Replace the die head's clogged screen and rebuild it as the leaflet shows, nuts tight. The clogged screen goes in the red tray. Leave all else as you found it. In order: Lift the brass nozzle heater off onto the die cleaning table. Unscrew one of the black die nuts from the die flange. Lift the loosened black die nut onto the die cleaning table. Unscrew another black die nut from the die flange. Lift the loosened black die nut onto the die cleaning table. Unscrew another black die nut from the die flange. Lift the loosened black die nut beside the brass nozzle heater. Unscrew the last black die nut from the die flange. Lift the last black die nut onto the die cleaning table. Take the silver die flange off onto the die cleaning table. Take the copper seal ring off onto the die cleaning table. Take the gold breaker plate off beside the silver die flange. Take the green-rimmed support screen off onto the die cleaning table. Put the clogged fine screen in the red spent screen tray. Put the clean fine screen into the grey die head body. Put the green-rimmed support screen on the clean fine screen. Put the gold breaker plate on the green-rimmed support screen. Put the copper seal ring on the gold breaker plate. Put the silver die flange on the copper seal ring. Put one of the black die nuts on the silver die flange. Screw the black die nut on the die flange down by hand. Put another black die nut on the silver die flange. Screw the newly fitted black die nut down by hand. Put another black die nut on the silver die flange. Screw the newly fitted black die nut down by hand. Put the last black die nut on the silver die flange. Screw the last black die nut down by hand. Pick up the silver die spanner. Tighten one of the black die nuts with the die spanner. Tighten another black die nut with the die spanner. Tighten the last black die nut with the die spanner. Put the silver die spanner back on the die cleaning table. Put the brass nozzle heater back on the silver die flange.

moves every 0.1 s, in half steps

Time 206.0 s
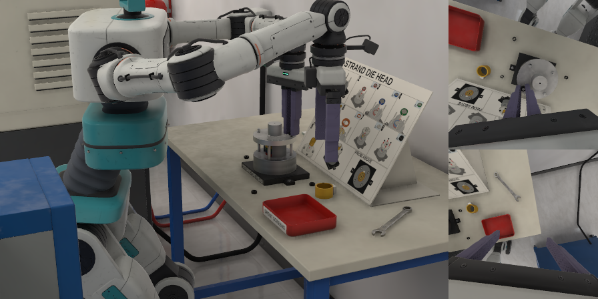C519 R551622607500600500503500400128e489573569 L542647711500600500420500560012e511588779

L500500500500388500500
L500500500500390500500
L500500500500390500500e502496499
L500500500500388500500
L500500500500388500500
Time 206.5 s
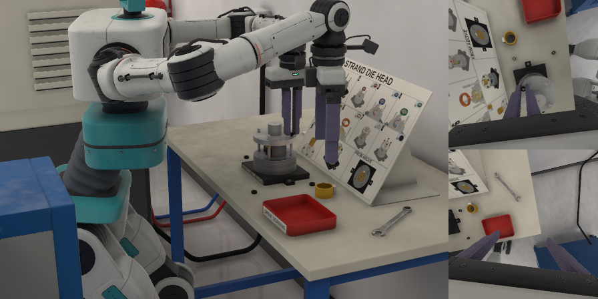C519 R551622607500600500503500400128e489573569 L542647711500600500409500459012e511588779

L500500500500388500500
L500500500500388500500e502496499
L500500500500390500500
L500500500500390500500
L500500500500388500500
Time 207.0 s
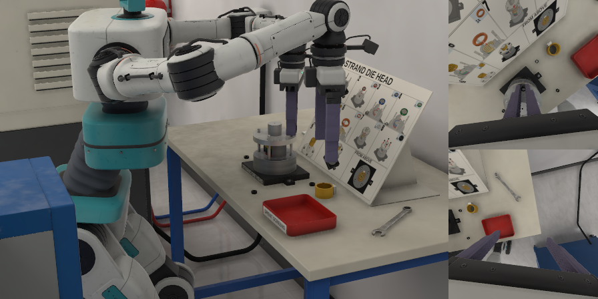C519 R551622607500600500503500400128e489573569 L542647711500600501491501400012e511588779

L500500500500388500500e499498504
L500500500500390500500
L500500500500390500500
L500500500500388500500e501498502
L500498500500396500500
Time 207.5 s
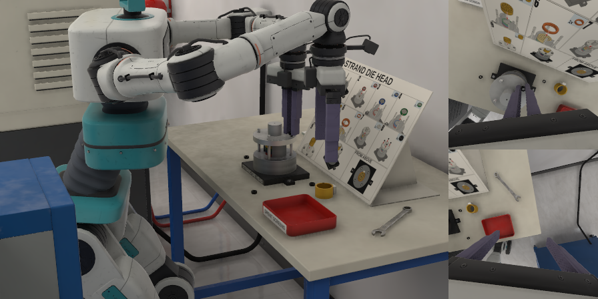C519 R551622607500600500503500400128e489573569 L542647711499600500583501445012e511588779

L500496500500436500500
L500494500500478500500
L500494500
hold
hold
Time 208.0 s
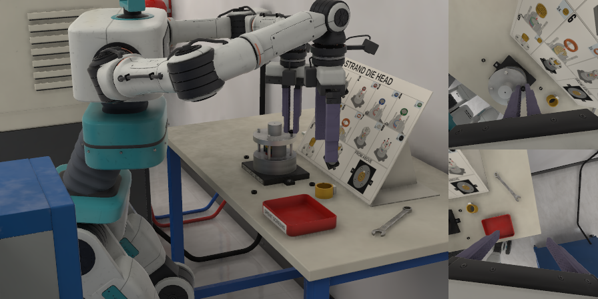C519 R551622607500600500503500400128e489573569 L542645711499600500596501470012e511588779

hold
L500484500
L500468500
L497460499500506500500
L490462495500516500500
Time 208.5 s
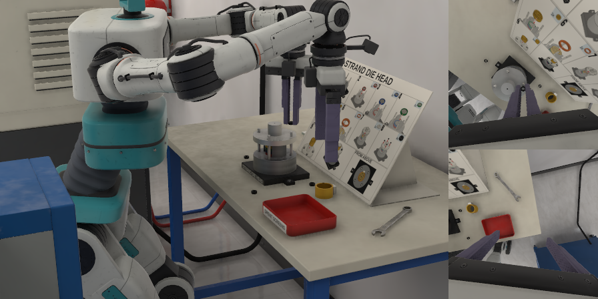C519 R551622607500600500503500400128e489573569 L541639711500600500594500467012e511585778

L468468485500528500500
L443478473500538500500e501484496
L420490461500546500500
L404504452501554502500
L400528451501562502500
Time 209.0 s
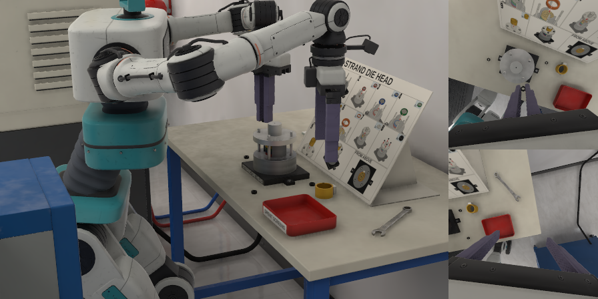C519 R551622607500600500503500400128e489573569 L521636701500600501572500430012e512582775

L410550456501568502500
L433576469499568503500
L456600481499566503500
L477610489498560501500
L492608494500552500500e496550501
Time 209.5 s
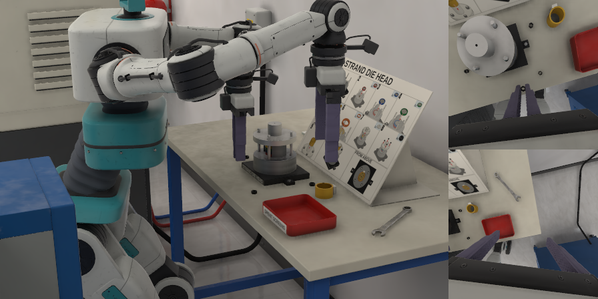C519 R551622607500600500503500400128e489573569 L507661695500600500518501402012e514595769

L498590501500542500500
L501568502500532500500
L500544500500516500500
L502524499499506498500
L502510499
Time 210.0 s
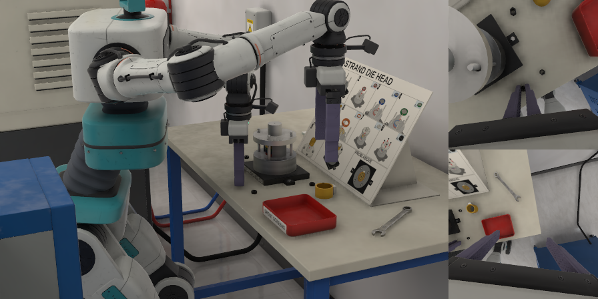C519 R551622607500600500503500400128e489573569 L508675695500600501497501400012e513603769

L500502500
hold
hold
L500500500500498500535
hold
hold
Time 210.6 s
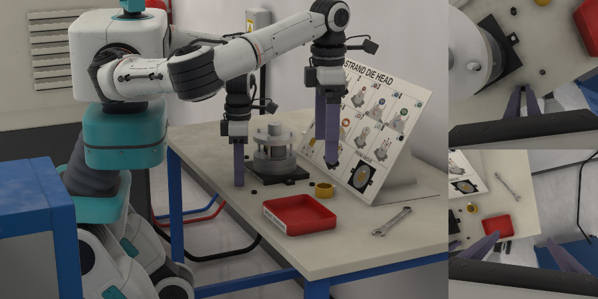C519 R551622607500600500503500400128e489573569 L508675695500600501498501400024e513603769

hold
hold
hold
L500488500
L500470500
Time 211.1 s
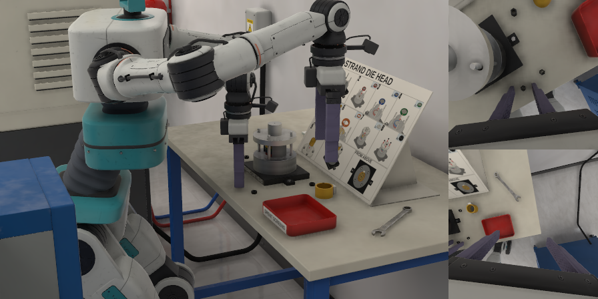C519 R551622607500600500503500400128e489573569 L508673695500600500498500400047e513603769

L500444500
L500416500
L503398503
L506392506e504436505
L518396517
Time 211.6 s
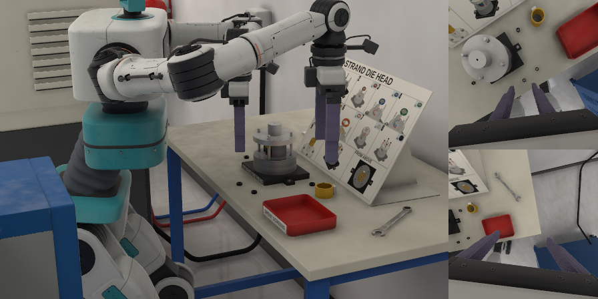C519 R551622607500600500503500400128e489573569 L509647696501600500498500400047e514590770

L535408530
L554432548501498502500
L571462563e477466558
L575490568e475470557
L569504562e480492542
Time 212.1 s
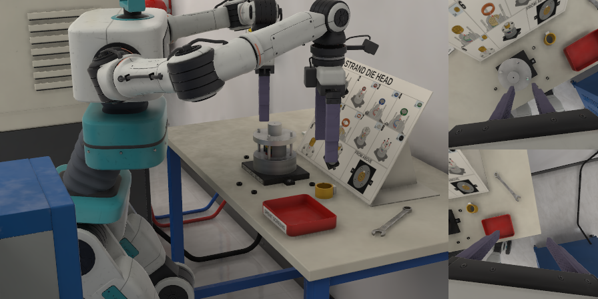C519 R551622607500600500503500400128e489573569 L526635711500600500499500400047e510580782

L550522544
L529546524
L511556509
L503548501
L500530500
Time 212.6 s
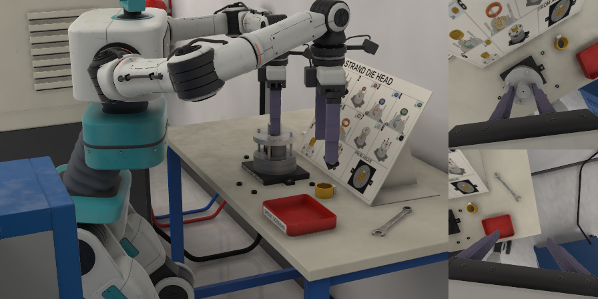C519 R551622607500600500503500400128e489573569 L531646715499600501499501400047e508586786

L500512500
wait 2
L500500500500500500460
L500500500500500500460
L500500500500500500460
L500500500500500500460
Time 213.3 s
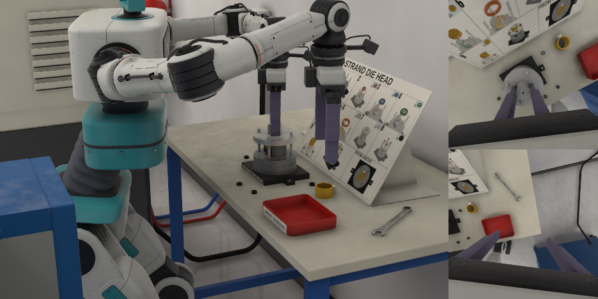C519 R551622607500600500503500400128e489573569 L531647715500600500499500400033e508586786

L500500500500498500490
L500500500500498500490
L500498500500500500490
L500486500
L500474500
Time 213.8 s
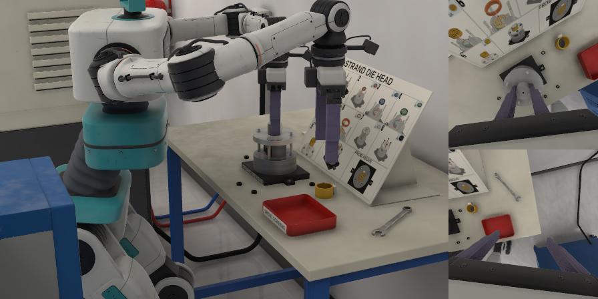C519 R551622607500600500503500400128e489573569 L531647715499600501500501400033e508586786

L500460500
L500454500
L500444506
L502444520
L504460551
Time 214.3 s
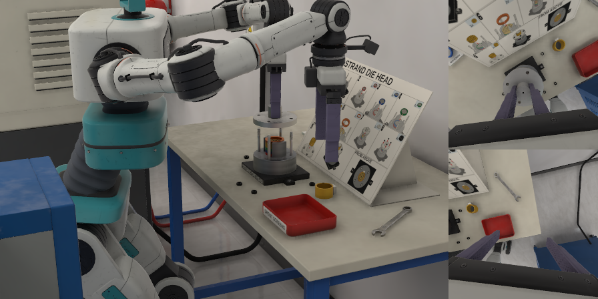C519 R551622607500600500503500400128e489573569 L532635719500600500499500400033e507581787

L506480582
L507490605e449504574
L508492613e440504574
L507492616e435500570
L507492616e434502562
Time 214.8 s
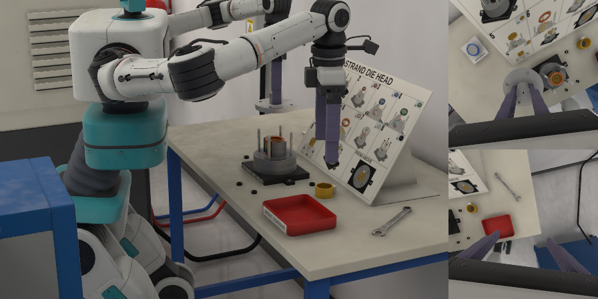C519 R551622607500600500503500400128e489573569 L534634749500600500499500400033e492583806

L509492617e437504552
L509494617e439508545
L508506613e443508538
L508526607e446514533
L506554589e454520526
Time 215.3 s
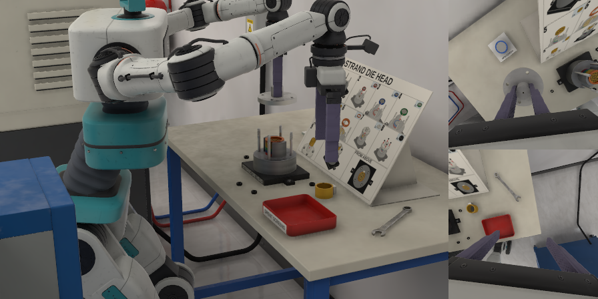C519 R551622607500600500503500400128e489573569 L536640780500600500499500400033e475586819

L503578566e466520518
L502594537e480522509
L501598515e492524503
L500584500e498520501
L499562496
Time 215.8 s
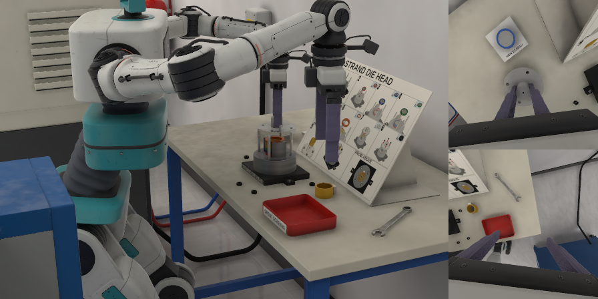C519 R551622607500600500503500400128e489573569 L537666788500600500499500400033e470592821

L501536496
L499516498
L499500498
L499494498
hold
hold
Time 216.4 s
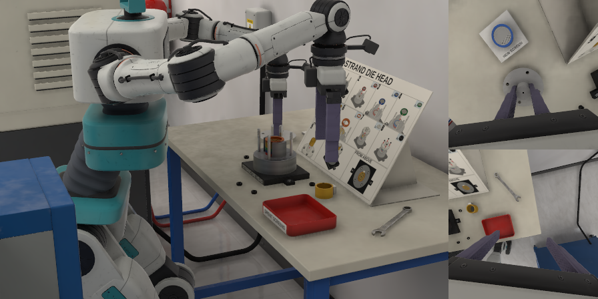C519 R551622607500600500503500400128e489573569 L537671787500600500499500400033e470594821

hold
hold
hold
L497490499
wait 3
L499498498500500500529
hold
hold
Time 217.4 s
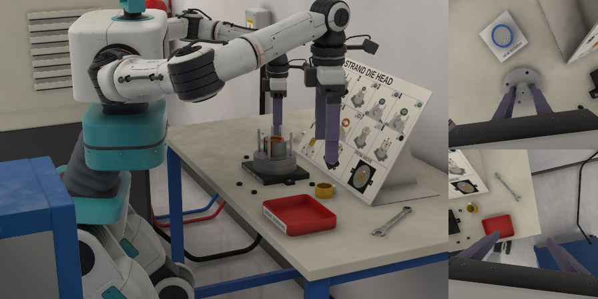C519 R551622607500600500503500400128e489573569 L537670787500600500499500400051e470594821

hold
hold
hold
L498492501
L500470500500504500500
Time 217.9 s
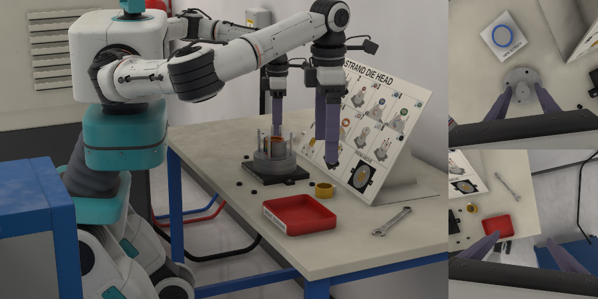C519 R551622607500600500503500400128e489573569 L536669787500600500499500400062e470594821

L500440500500512500500
L499414496500524500500
L499400479500538500500
L498398454500548500500
L495416428501550502500e540474481
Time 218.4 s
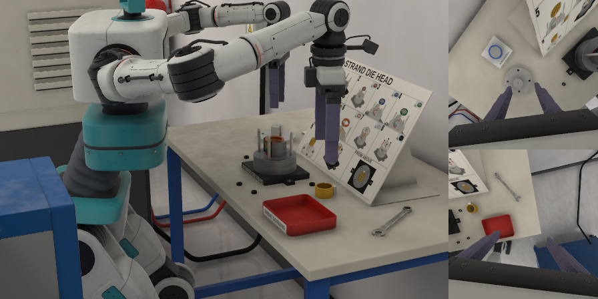C519 R551622607500600500503500400128e489573569 L536644780501600500467500406062e472589820

L493444403501548502500e552476472
L492472387501546502500
L490490381501542502500
L491498379498540501500
L491500379498538501500
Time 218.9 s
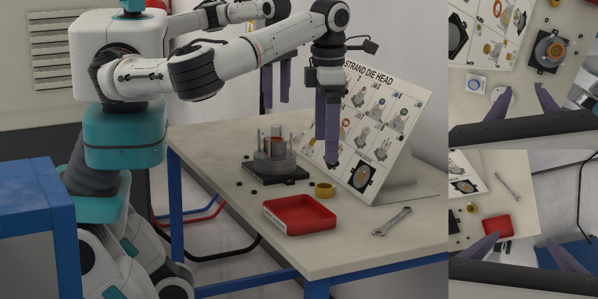C519 R551622607500600500503500400128e489573569 L534639748500600501431500427062e489585809

L491500379498538501500e565492436
L491500379498538501500e564488426
L490502387500536500500
L491510402499534498500
L496528430497528499500
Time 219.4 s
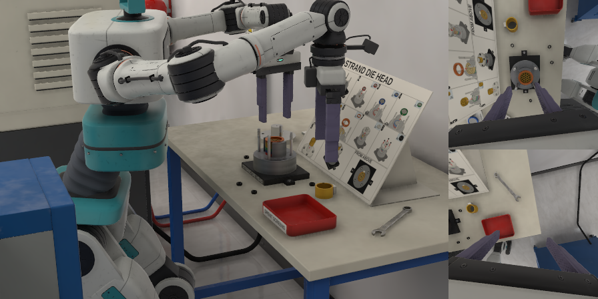C519 R551622607500600500503500400128e489573569 L531640718500600501411501455062e506584789

L498550463498520501500
L500558487498512501500
L499550498
L498532501
L500514500
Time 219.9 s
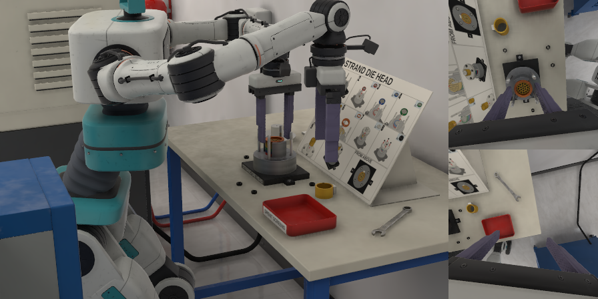C519 R551622607500600500503500400128e489573569 L531652715500600500408500462062e508590786

hold
hold
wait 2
L500500500500502500460
L500500500500502500460
L500500500500500500460
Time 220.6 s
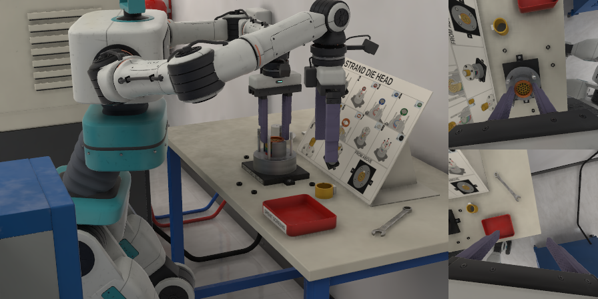C519 R551622607500600500503500400128e489573569 L531652715500600500407500462049e508591786

L500500500500500500460
L500496500500500500490
L500482500500500500490
L500466500500500500490
L500458500
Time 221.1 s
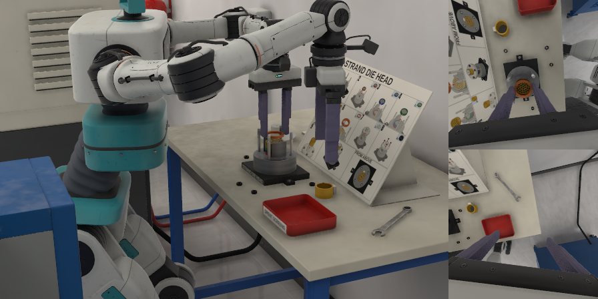C519 R551622607500600500503500400128e489573569 L531647715500600500407500462049e508589786

L501456497
L501458485
L503460465
L509474432
L512492401
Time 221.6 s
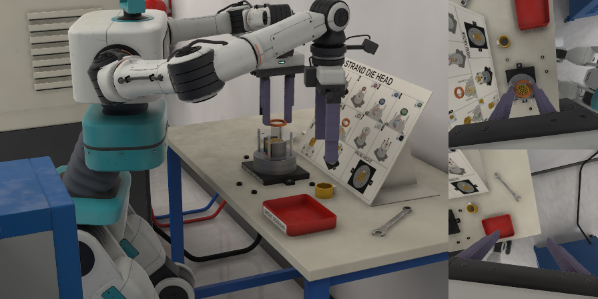C519 R551622607500600500503500400128e489573569 L532638704499600500407500462049e512584778

L514510388e530494393
L514528388e520502401
L512556403
L511584425
L508604453
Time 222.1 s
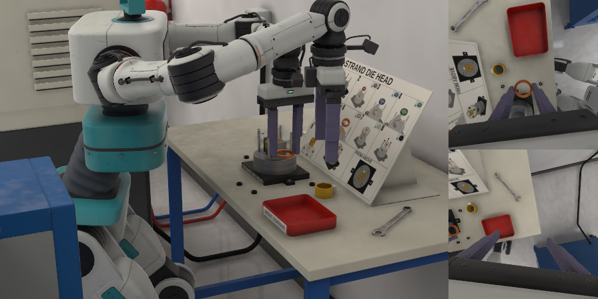C519 R551622607500600500503500400128e489574569 L535653678499600501407500462049e517588751

L503612478
L502600493e497548497
L500578500e496534501
L501550502
L501528502
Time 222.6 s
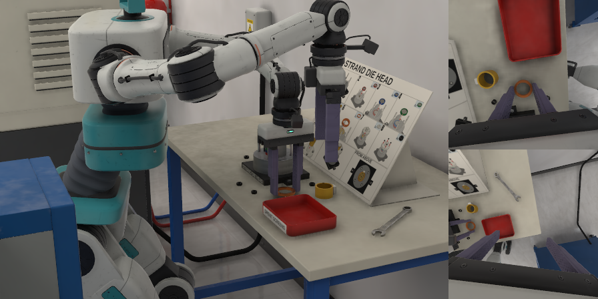C519 R551622607500600500503500400128e489573569 L536674677500600500407500463049e516599749

L500512500
hold
hold
hold
L501500502500500500513
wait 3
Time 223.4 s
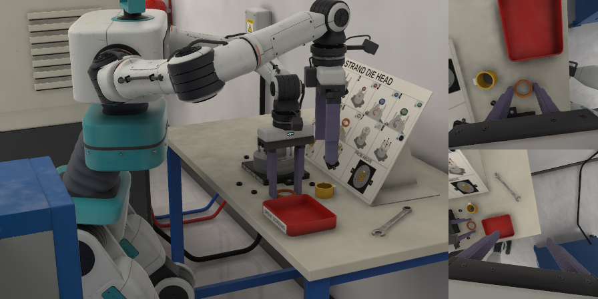C519 R551622607500600500503500400128e489573569 L536675677500600500407500462062e516600749

hold
hold
L500488500
L500466500
L500436500
